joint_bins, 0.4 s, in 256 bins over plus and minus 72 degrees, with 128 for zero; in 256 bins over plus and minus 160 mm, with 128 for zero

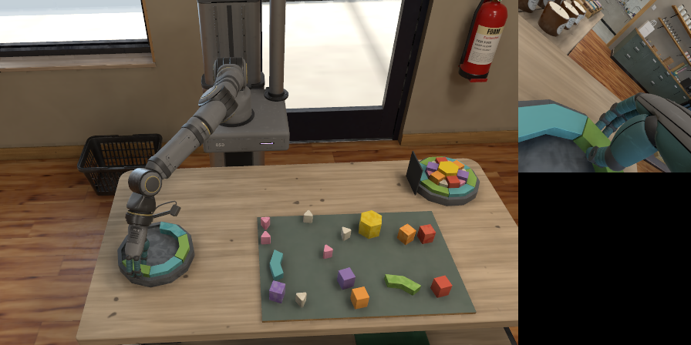R joints 0 75 -57 48 77 41 -35, 689 -225 40, 6 -4 -100, 96 -27 6, 20, tips 12 23 105, 20 56 105, 5 56 106. Torso joints 561. Base. Camera 1418 52 974, -75 2 -66, 4 100 -1

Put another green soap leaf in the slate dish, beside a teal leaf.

128 128 128 128 128 128 128 86 127 115 131 128 136 129 129 137 131 128 128 128 128
